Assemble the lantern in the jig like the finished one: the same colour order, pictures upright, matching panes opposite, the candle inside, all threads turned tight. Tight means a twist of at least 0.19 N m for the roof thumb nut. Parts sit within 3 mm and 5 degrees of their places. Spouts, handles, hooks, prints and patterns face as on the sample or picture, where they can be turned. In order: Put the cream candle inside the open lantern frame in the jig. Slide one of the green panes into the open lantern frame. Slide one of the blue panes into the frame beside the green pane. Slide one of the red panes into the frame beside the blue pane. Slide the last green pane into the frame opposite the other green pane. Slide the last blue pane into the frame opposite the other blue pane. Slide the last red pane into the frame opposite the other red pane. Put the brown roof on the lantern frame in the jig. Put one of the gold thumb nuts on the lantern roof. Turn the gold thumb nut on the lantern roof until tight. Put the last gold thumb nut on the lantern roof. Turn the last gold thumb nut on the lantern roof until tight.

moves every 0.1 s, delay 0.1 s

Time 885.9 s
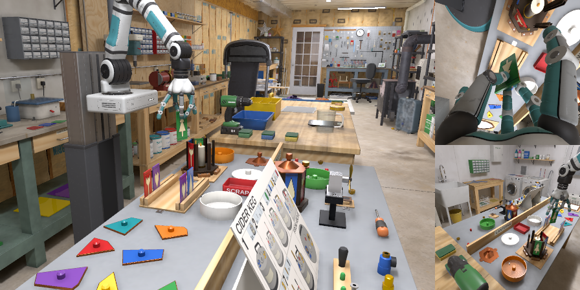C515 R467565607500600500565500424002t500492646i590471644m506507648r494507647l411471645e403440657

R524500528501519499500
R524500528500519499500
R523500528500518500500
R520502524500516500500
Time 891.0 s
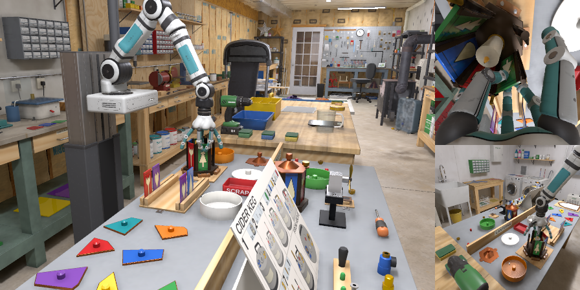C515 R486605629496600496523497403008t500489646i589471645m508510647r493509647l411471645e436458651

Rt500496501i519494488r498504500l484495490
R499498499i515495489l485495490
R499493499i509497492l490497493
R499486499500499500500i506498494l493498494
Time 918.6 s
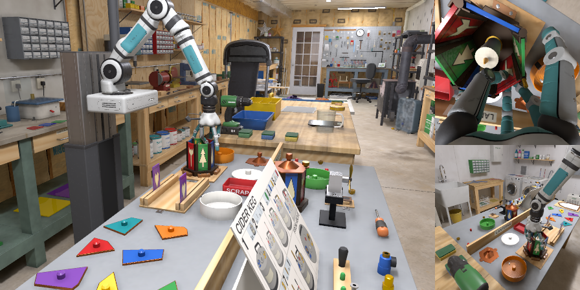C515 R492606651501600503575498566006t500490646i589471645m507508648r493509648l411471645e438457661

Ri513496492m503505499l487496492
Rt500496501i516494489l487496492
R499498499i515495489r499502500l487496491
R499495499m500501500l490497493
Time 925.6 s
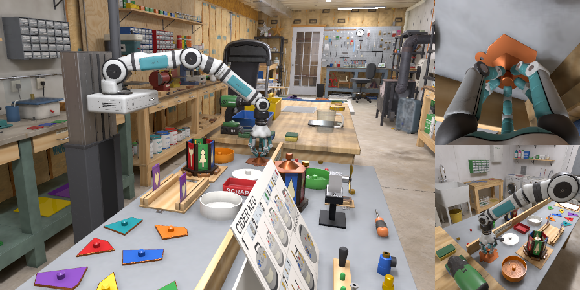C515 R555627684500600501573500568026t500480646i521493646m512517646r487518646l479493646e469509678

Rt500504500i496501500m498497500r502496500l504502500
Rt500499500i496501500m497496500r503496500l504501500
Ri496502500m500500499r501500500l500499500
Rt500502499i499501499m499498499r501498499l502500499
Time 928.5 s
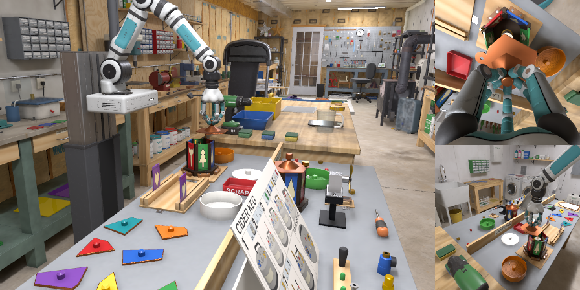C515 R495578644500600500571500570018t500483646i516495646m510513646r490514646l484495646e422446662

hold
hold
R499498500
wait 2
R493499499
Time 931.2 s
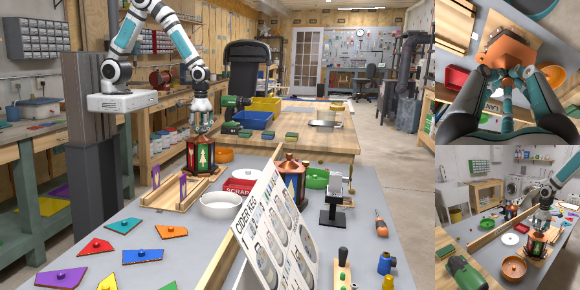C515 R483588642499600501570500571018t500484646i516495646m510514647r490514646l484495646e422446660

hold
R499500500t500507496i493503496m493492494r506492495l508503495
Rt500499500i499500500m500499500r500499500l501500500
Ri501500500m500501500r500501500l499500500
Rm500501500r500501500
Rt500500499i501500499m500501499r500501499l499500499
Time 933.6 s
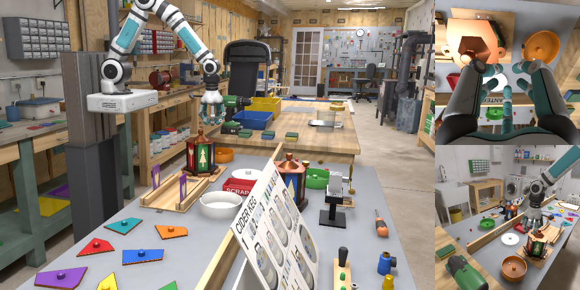C515 R497582660501600505594497534038t500473646i526492646m516522646r485522646l475492646e425447667

R526518535503520499500
R526518534504520499500
R525517533503519499500
R522515529503517500500
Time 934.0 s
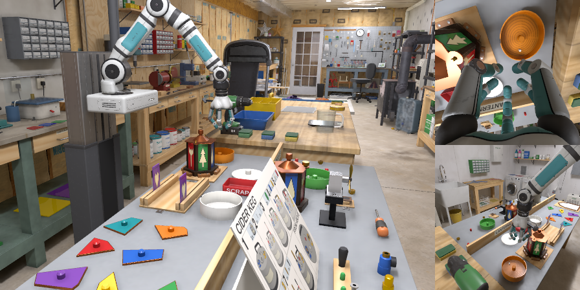C515 R510591678504600508600496500038t500473646i526492646m516522646r485522646l475492646e438456674

R517512522503513500500
R511507515502509499500
R505503508501505499500
R501501503
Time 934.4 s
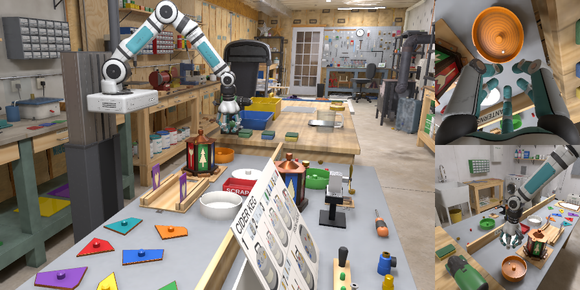C515 R517596687505599510598496482038t500473646i526492646m516522646r485522646l475492646e443460677

R500500501500501500500
hold
hold
hold
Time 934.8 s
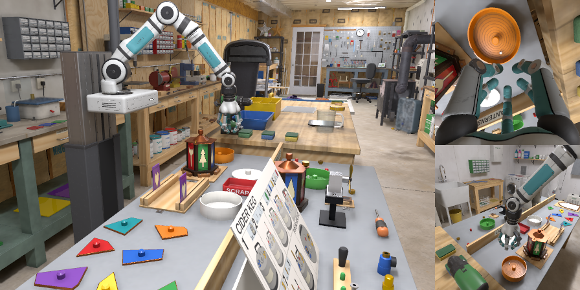C515 R518597688505599510598497481038t500473646i526492646m516522646r485522646l475492646e444461677

B502499500
B506498500
B512495500
B518493500
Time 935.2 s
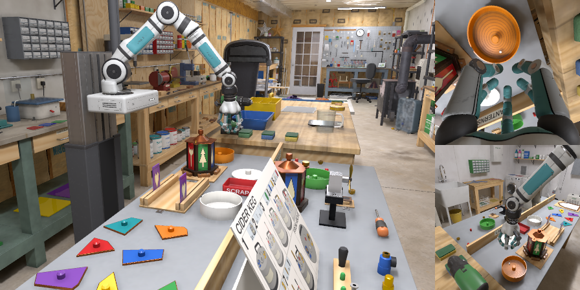C515 R519597687506599510598496481038t500473646i526492646m516522646r485522646l475492646e444461676

B524490501
B529488501
B534486501
B539484500
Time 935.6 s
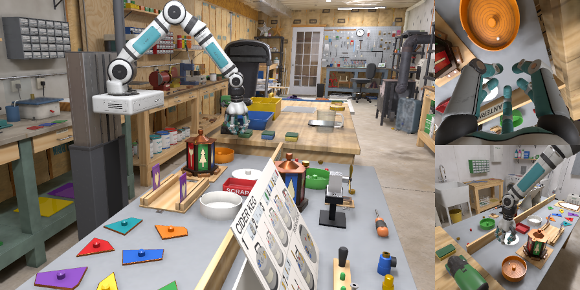C515 R528597679505599510598496481038t500473646i526492646m516522646r485522646l475492646e453461669

B543482500
B546481501
B548480501
B549480501
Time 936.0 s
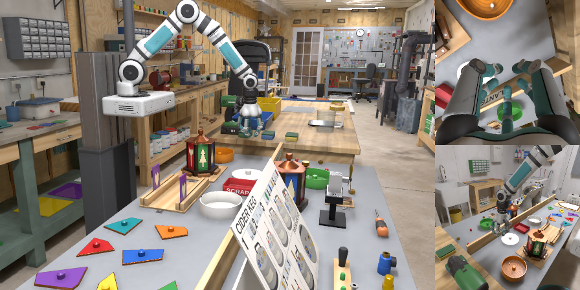C515 R544597666505599510598497481038t500473646i526492646m516522646r485522646l475492646e468461657

B550479501
B551479501
B551479501
B549480501
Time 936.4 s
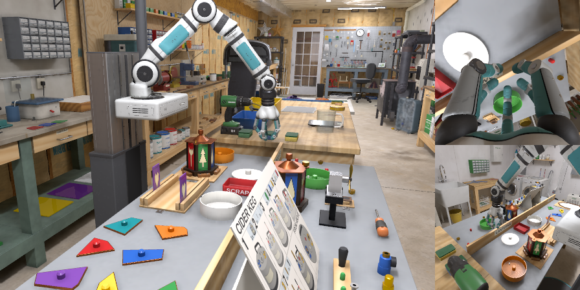C515 R563597651505599510598497482038t500473646i526492646m516522646r485522646l475492646e486461641

B547481501
B544482501
B541483501
B537485500
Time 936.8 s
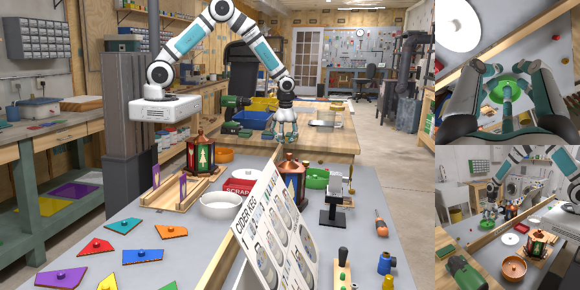C515 R580597637505599510598497482038t500473646i526492646m516522646r485522646l475492646e504461627

B532487500
B527489501
B521491501
B515494500
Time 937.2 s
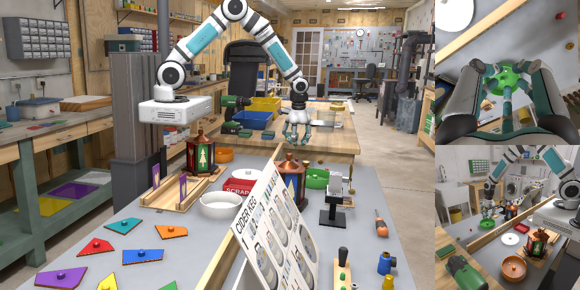C515 R591597628505599510598497482038t500473646i526492646m516522646r485522646l475492646e516461617

B509496500
hold
hold
R499499500
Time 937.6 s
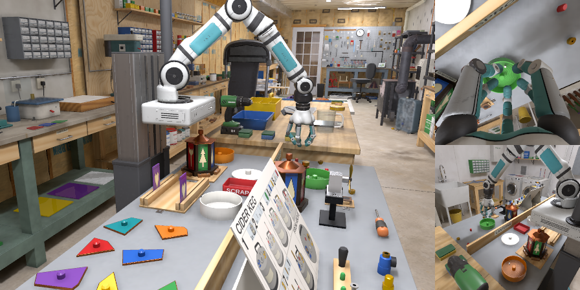C515 R593597626505599510598497482038t500473646i526492646m516522646r485522646l475492646e519461614

R502501503501503500500
R507504508501506500500
R513507516501511500500
R518511524502516501500
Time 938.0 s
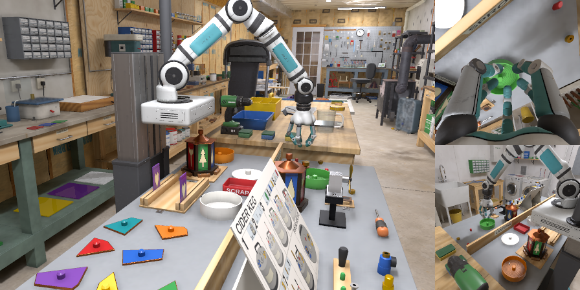C515 R597599630506599510596497473038t500473646i526492646m516522646r485522646l475492646e522463616

R524513531504519501500
R526515534504521501500
R527515535504523501500
R527515535504523501500
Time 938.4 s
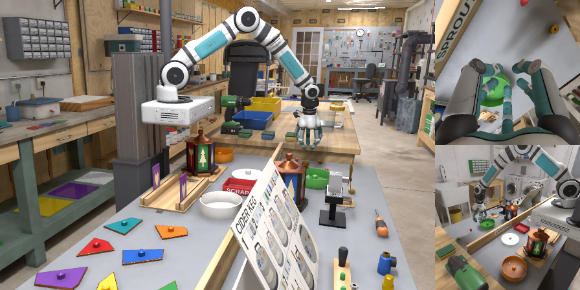C515 R607605643507599513585501448038t500473646i526492646m516522646r485522646l475492646e528471621

R527515535505523501500
R526515535505522501500
R526515535505522501500
R525514533505521501500
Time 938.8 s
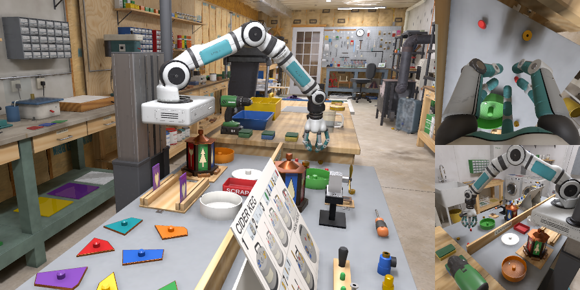C515 R619612659509598516563507422038t500473646i526492646m516522646r485522646l475492646e535485628

R520511526504517501500
R515507520503513500500
R509504512502508500500
R504502506501504500500
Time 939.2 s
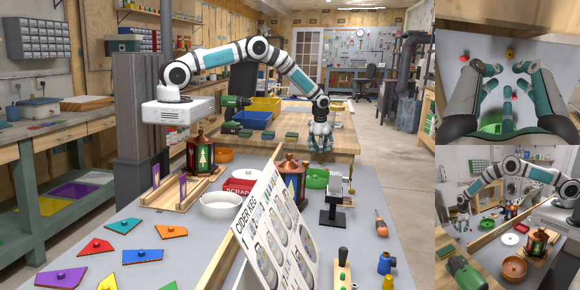C515 R628617671511598519542512410038t500473646i526492646m516522646r485522646l475492646e539497634

R501499502
hold
hold
hold
hold
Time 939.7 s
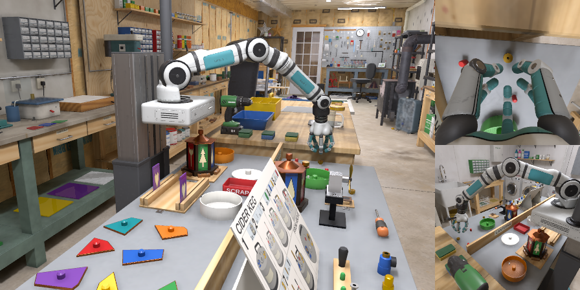C515 R629617672512598519540513409038t500473646i526492646m516522646r485522646l475492646e539500635

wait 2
R500501501500493498500
R500503503499486497500
R501505504497479496500
R502506505497473495500
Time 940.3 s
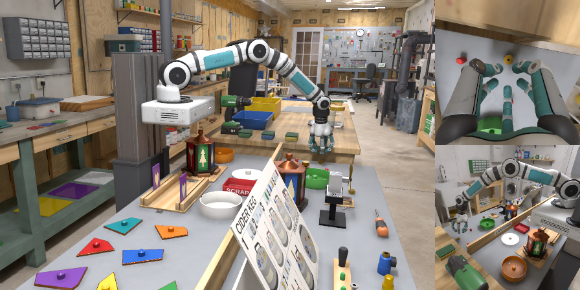C515 R629619673512597519557509419038t500473646i526492646m516522646r485522646l475492646e540502635

R502507505497471494500
R501507505497472494500
R501506505496472494500
R501506505496472494500
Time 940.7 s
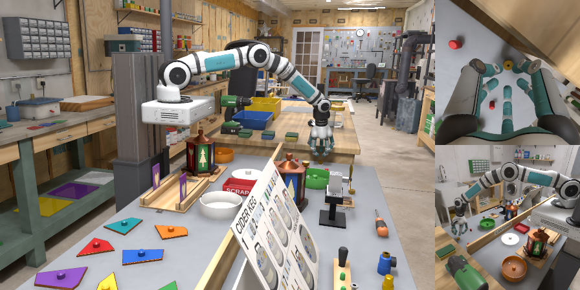C515 R630622675512597519584501446038t500473646i526492646m516522646r485522646l475492646e540505636

R501507505497471494500
R501507504497471494500
R501508504497473495500
R501509504497477496500
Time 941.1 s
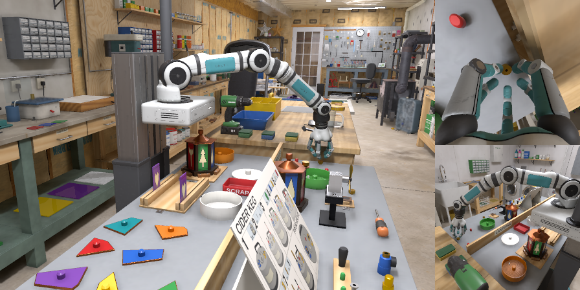C515 R632626678512597519599490492038t500473646i526492646m516522646r485522646l475492646e541512637

R500515503498486497500
R500518502t500501500m499499500r500499500
R499514500t500504500i497501500m498496500r502496500l503501500
R499508499
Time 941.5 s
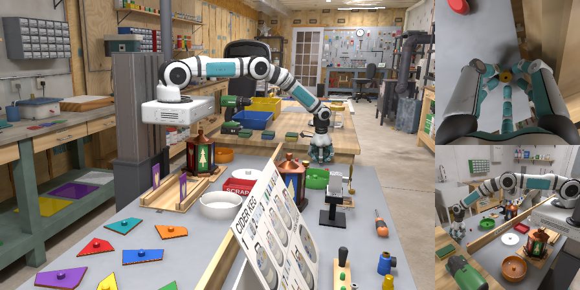C515 R632633679511598519599488504037t500474646i526492646m516522646r484521646l475492646e542518638

Rt500504500i496501500m497496500r503497500l504501500
Rt500504500i496501500m497496500r503497500l504501500
Rt500504500r503497500
Rt500504500i496501500m497496500r503496500l503501500
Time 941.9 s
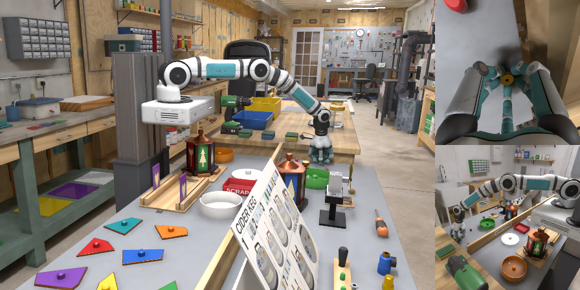C515 R632634679512597519599487504027t500479646i522493646m513517647r488518646l479493646e542520638

Rt500504500i496501500m497496500r503496500l503501500
Rt500499500m497496500r499500500l503501501
Ri496501501m500500499l499500501
Ri496502500r499500499l499500500
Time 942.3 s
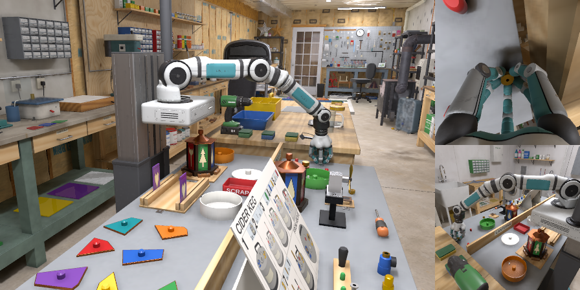C515 R632634679512597519599487504023t500480647i518494646m511515648r489516647l481494647e542520638

Rt500502499i499501499m498497498r502498499l502501499
Rt500507497i494502495m494492496r506492496l508503496
Rt500511495i488504492m490486493r509487493l515505493
Rt500512494i484505490m489485490r510485490l518506490
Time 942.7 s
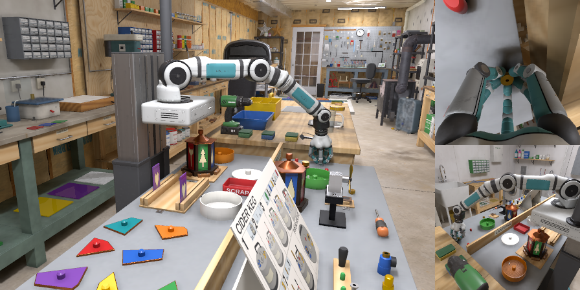C515 R632634679512597519599487504021t500481646i517494646m510514646r489515646l482494646e542520638

Ri486506492
R499498500r509486491
hold
hold
R499495499
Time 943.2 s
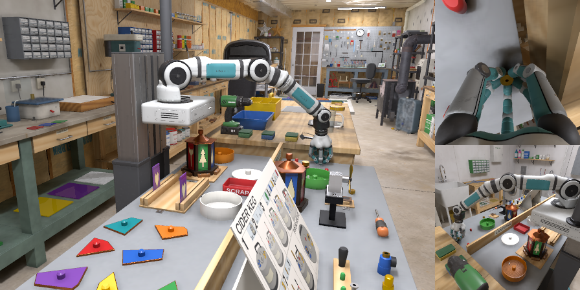C515 R632634679512597519599487504019t500481646i516494645m510513646r490515646l482494646e542520638

R499489499
R498481499499496499500
R498472499498489499500
R491465501496481498500
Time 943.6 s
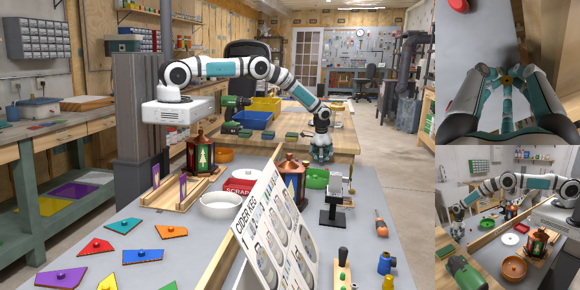C515 R632630679512598519599487506019t500481646i516494645m510513646r490515646l482494646e542516638

R480461502493472497500
R467464504492468497500i488506493r508486491l517505490
R457474505493468497500
R450482506494470498500
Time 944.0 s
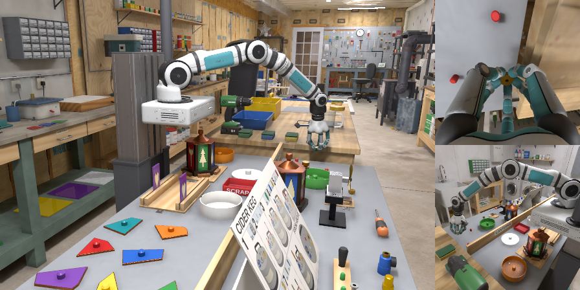C515 R624615680510599514589485544019t500481646i516494645m509513646r490515646l482494646e537499640

R449485505494471499500
R449485506494470500500
R449485506494470500500
R449485506494471500500
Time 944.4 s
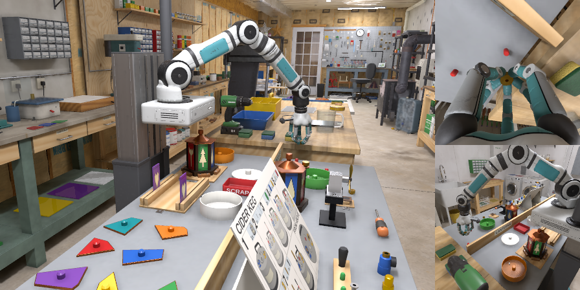C515 R600608682507599508554489583019t500481646i516494645m509513646r490514646l482493646e525477643

R449485506494471500500i488506494m491485491
R450485506495471501500
R450485506495471502500
R455487505495474502500
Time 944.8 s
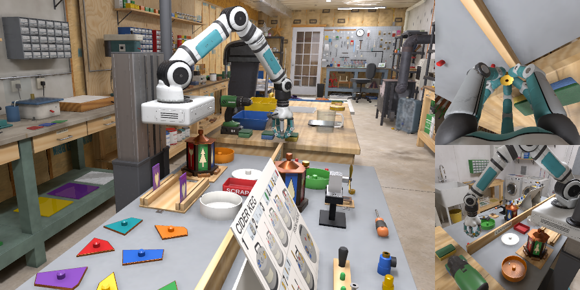C515 R581602685505600503518496598019t500481646i516494646m510513646r490514646l482494646e516467645

R463489504497479501500
R474492502498485501500
R485495501499491501500
R493497500499496501500
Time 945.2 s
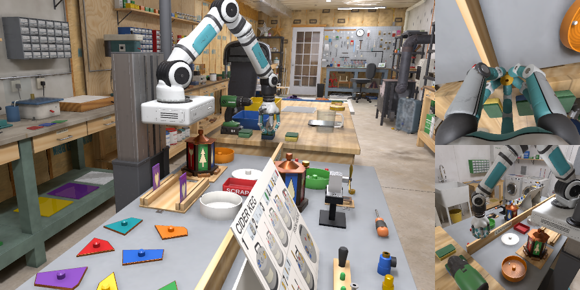C515 R565598686503600499485501599019t500481646i516494646m510513646r490514646l482494646e507460646

hold
hold
hold
hold
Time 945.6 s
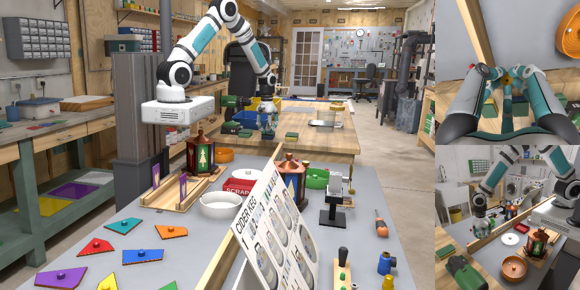C515 R563597687502600498482502598019t500481646i516494646m510513646r490514646l482494646e506459646

hold
B501496500
B501485500
B500469500
Rt500512494m491484490r507486492l518506490 B499455500
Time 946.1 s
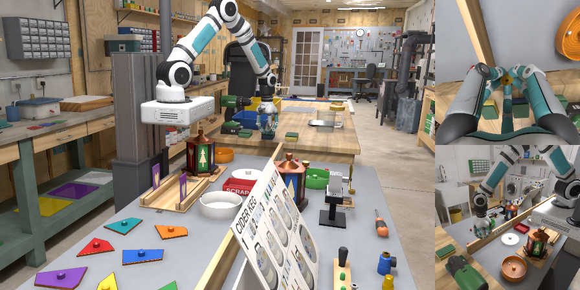C515 R562598683502600498482502598019t500481646i516494646m510513646r490514646l482494646e506459643

B500447500
R498498499 B500445500
B500449500
B500458499
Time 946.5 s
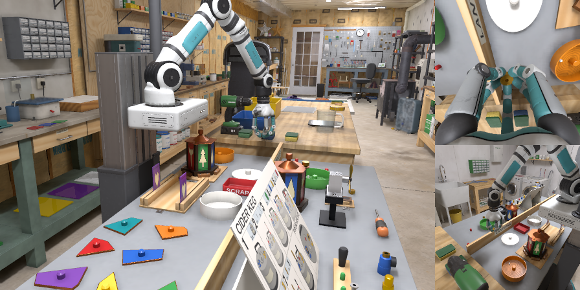C515 R555597660502600499482502598019t500481646i516494646m510513646r490514646l482494646e499459622

B500471499
B500487500
hold
hold
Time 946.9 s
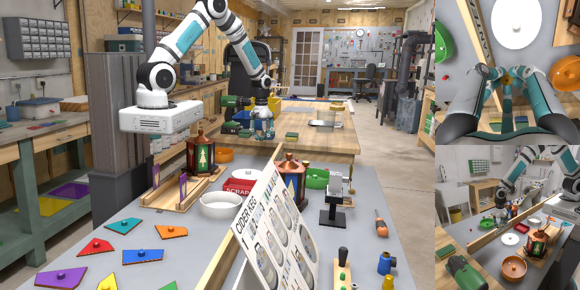C515 R552597650502600499482502598019t500481646i516494646m510513646r490514646l482494646e495460610

hold
Ri489506493m490484489
hold
hold
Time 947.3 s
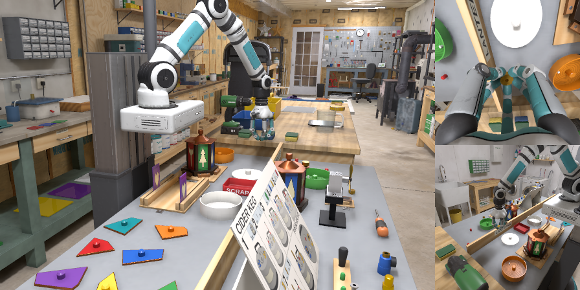C515 R552597651502600498482502598019t500481646i516494646m510513646r490514646l482494646e495459610

hold
hold
R493497500500496500500
R486495501499491501500
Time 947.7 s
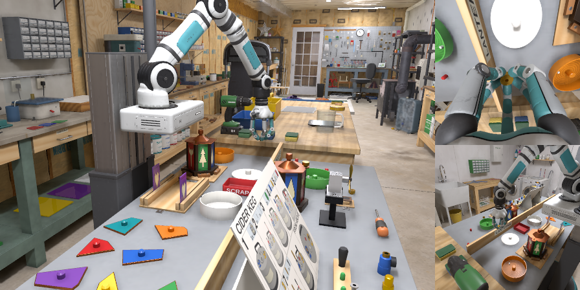C515 R551597651502600498480502598019t500481646i516494646m510513646r490514646l482494646e495459610

R475492503498483501500
R465489504497476502500i490506494l518505489
R457487505496471503500
R453486506496468504500
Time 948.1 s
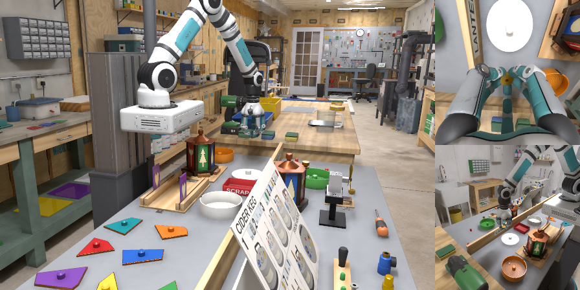C515 R540594652501600495454505588019t500481646i516494646m510513646r490514646l482493646e490456610

R451486506496466505500
R451486506496466505500
R451486506497466506500
R452486506497467506500
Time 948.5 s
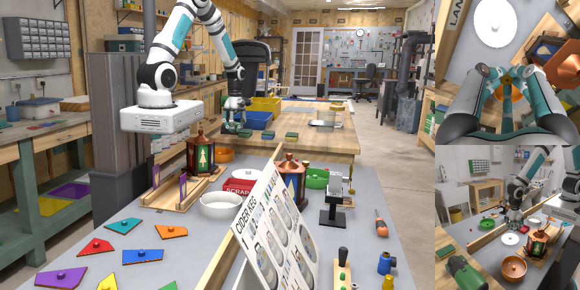C515 R519588655499599489416505554019t500481646i516494646m510513646r490514646l482493646e478450610

R452486506497467507500
R452486506498467508500
R453487506498468508500
R456488505498469508500
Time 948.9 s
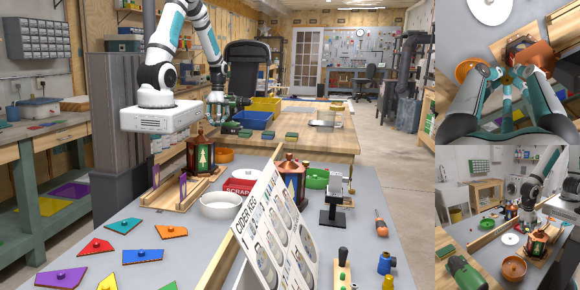C515 R497582657496598483400497505019t500481646i516494646m510513646r490514646l482493646e467445608

R464491504498474507500
R473496503499481506500t500513493i490505495r507487492
R485501501500490504500
R494504500
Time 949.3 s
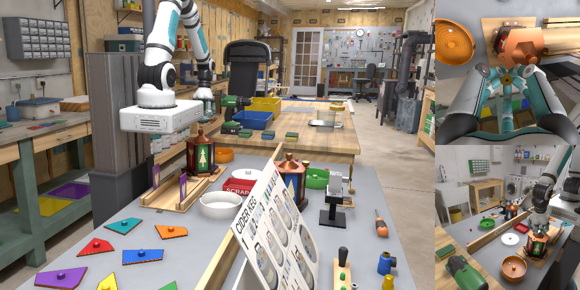C515 R483580659494597479405488471019t500481646i516494646m510513646r490514646l482493646e461444608

R499503499
hold
R500499498500500500500
R500499499
hold
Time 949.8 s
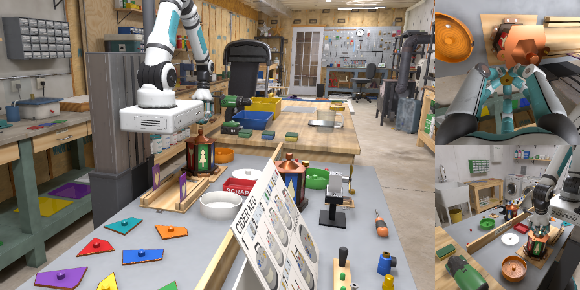C515 R482581659493597478406487470019t500481646i516494646m510513646r490514646l482493646e461444609

hold
R501500499
hold
hold
